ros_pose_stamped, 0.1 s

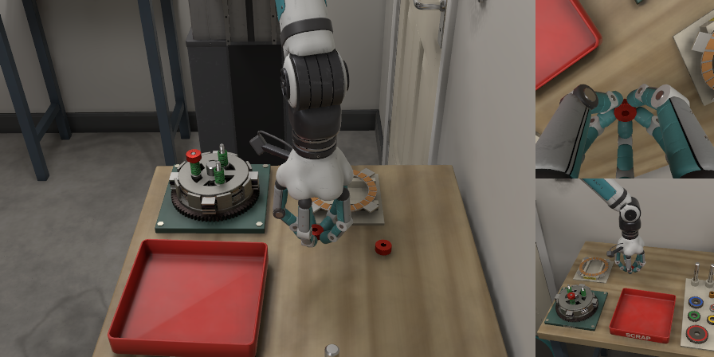R 643 166 925, -1 0 -100, -4 100 0, 20, tips 0 -18 146, 17 -6 146, 11 15 146, -10 15 145, -16 -5 146. Base. Camera 1372 173 1562, -80 -8 -59, -7 100 -5
pose: {position: {x: 0.6435, y: 0.1657, z: 0.9246}, orientation: {x: 0.020, y: -1.000, z: 0.001, w: 0.004}}
gripper: {position: 0.0199}
thumb: {thumb_x: 0.0000, thumb_y: -0.0175, thumb_z: 0.1461}
index: {index_x: 0.0175, index_y: -0.0058, index_z: 0.1455}
middle: {middle_x: 0.0109, middle_y: 0.0149, middle_z: 0.1457}
ring: {ring_x: -0.0100, ring_y: 0.0147, ring_z: 0.1455}
little: {little_x: -0.0165, little_y: -0.0052, little_z: 0.1456}
base: {forward: 0.0000, left: 0.0000, turn_left: 0.000}

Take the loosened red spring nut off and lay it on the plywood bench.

pose: {position: {x: 0.6654, y: 0.1903, z: 0.9137}, orientation: {x: -0.059, y: -0.998, z: 0.000, w: -0.002}}
gripper: {position: 0.0049}
thumb: {thumb_x: 0.0000, thumb_y: -0.0024, thumb_z: 0.1378}
index: {index_x: -0.0025, index_y: 0.0012, index_z: 0.1327}
middle: {middle_x: 0.0002, middle_y: -0.0038, middle_z: 0.1337}
ring: {ring_x: 0.0021, ring_y: -0.0015, ring_z: 0.1337}
little: {little_x: 0.0025, little_y: 0.0000, little_z: 0.1336}
